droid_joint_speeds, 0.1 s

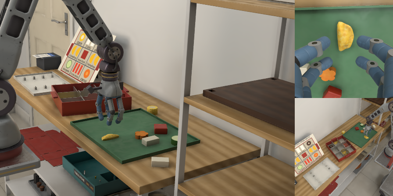R joints 7 16 130 -1 34 -96, 698 -53 85, 0 -1 -100, 1 100 -1, 39, tips 18 -27 147, 18 27 147, -18 27 147, -18 -27 146. Torso joints 345. Base. Camera -50 -1326 657, 55 77 -31, 82 -57 4

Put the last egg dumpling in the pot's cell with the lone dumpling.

[0.00, 0.11, 0.04, 0.00, -0.15, 0.00, 0.69, 0.000, 0.000, 0.000, 0.000, 0.000, 0.000, 0.000, 0.000, 0.000, 0.000, 0.000, 0.000, 0.000, 0.000, 0.000, 0.00]
